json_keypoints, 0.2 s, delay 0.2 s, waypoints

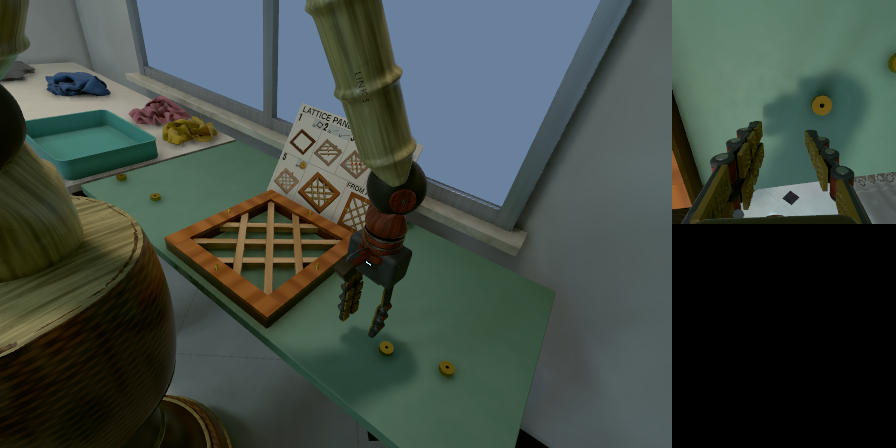R 337 -427 78, 0 1 -100, -21 -98 -1, 48. Base. Camera -67 -546 567, 73 37 -57, 52 -85 12
{"arm": {"points": [337.6, -427.6, 197.8, 344.4, -393.8, 78.0, 330.2, -460.1, 77.7]}, "base": [0.0, 0.0, 0.000]}

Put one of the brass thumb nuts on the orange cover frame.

{"arm": {"points": [350.3, -469.2, 189.0, 352.3, -438.6, 69.0, 349.0, -499.5, 69.0]}, "base": [0.0, -1.0, 0.000]}
